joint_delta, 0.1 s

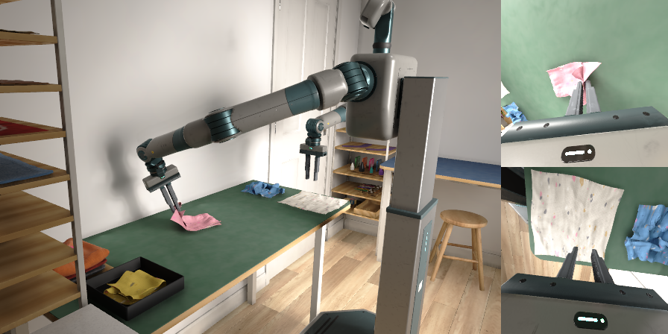R joints 64 49 -97 125 -121 78 -11, 426 -223 888, 0 1 -100, 100 2 0, 34. L joints 62 48 -79 46 103 -79 -29, 633 493 869, -13 -34 -93, 34 87 -37, 8. Torso joints 856. Base. Camera -464 1469 1396, 58 -78 -24, -80 -61 2

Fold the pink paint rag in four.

L484448522336528487430498 B500500500
